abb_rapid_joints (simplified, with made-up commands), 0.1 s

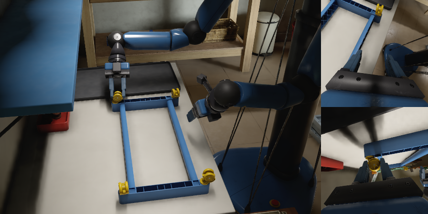R joints 24 26 68 47 -89 -84, 630 -281 69, 37 64 -67, -88 48 -1, 34. L joints -7 11 98 42 -108 100, 468 24 92, -13 -63 -76, -98 20 0, 71. Torso joints 637. Base. Camera 1123 781 801, -45 -69 -56, -84 55 0
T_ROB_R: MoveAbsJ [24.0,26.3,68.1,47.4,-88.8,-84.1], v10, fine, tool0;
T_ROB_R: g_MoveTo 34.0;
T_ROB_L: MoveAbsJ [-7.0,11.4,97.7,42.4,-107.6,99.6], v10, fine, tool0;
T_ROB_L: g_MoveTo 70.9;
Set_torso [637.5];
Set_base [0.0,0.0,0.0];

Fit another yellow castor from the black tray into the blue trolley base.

T_ROB_R: MoveAbsJ [23.8,26.1,70.0,46.8,-90.0,-82.6], v80, fine, tool0;
T_ROB_R: g_MoveTo 0.4;
T_ROB_L: MoveAbsJ [-7.0,11.3,98.1,42.4,-107.7,99.6], v20, fine, tool0;
